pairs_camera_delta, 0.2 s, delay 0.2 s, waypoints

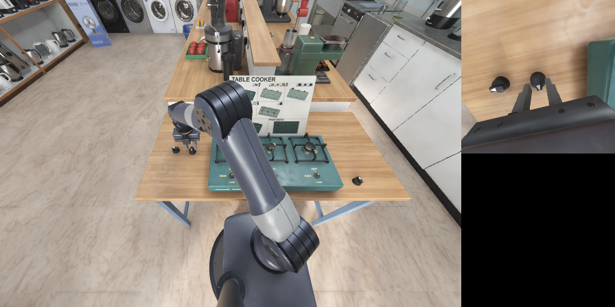R -198 -32 773, -1 57 82, 100 -6 5, 30. Base. Head 0 55. Camera 655, 0 -57 -82

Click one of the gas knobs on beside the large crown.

position x=+0 y=+6 z=+8 rotation rx=+0.1 ry=-0.1 rz=+0.0 | base forward=+0 left=-1 turn_left=+0.0 | head pan=+0.4 tilt=-0.9
